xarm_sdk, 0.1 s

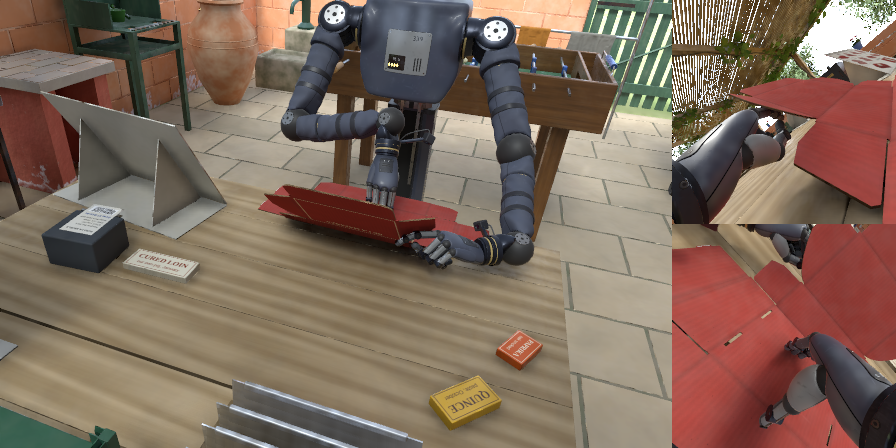R 440 56 802, -8 -2 -100, 98 20 -8, 96, tips 16 -12 123, 21 106 124, 4 107 125, -13 107 122, -28 104 102. L 681 180 818, 41 -68 -60, -31 51 -80, 0, tips 33 -78 94, 29 -112 119, 6 -41 64, -9 -37 59, -22 -38 55. Base. Camera 1536 272 1422, -81 -26 -52, -33 94 5
right.set_servo_cartesian([440.2, 55.9, 802.0, -175.2, 0.3, 101.9])
right.set_gripper_position(850)
right.move_thumb(15.5, -12.2, 123.0)
right.move_index(21.1, 106.3, 124.0)
right.move_middle(3.6, 107.2, 125.0)
right.move_ring(-12.5, 106.7, 121.6)
right.move_little(-28.1, 104.4, 102.2)
left.set_servo_cartesian([681.0, 179.8, 818.2, -126.9, -0.2, -148.7])
left.set_gripper_position(0)
left.move_thumb(32.8, -78.2, 94.2)
left.move_index(28.6, -111.7, 118.9)
left.move_middle(5.5, -40.6, 63.6)
left.move_ring(-9.4, -37.2, 58.9)
left.move_little(-21.8, -37.8, 54.9)
base.move(0.0, 0.0, 0.0)

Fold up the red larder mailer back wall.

right.set_servo_cartesian([438.2, 56.0, 795.2, -173.3, 0.2, 102.3])
right.move_thumb(14.9, -12.0, 123.1)
right.move_index(21.1, 105.6, 124.3)
right.move_middle(5.5, 105.2, 126.0)
right.move_ring(-12.6, 106.7, 121.6)
left.set_servo_cartesian([674.3, 178.1, 825.7, -126.6, 0.1, -152.2])
left.move_thumb(32.7, -77.5, 94.0)
left.move_index(30.6, -111.7, 119.9)
left.move_little(-21.5, -37.5, 55.2)
base.move(0.1, 0.0, 0.0)
